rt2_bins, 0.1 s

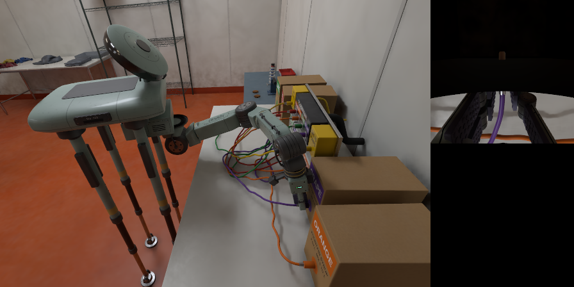R 630 -456 70, 25 -6 -97, -26 -97 -1, 16. Base. Camera 303 -917 682, 9 82 -56, 98 -16 -8

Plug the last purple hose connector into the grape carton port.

0 128 128 128 128 129 128 254 128 128 128
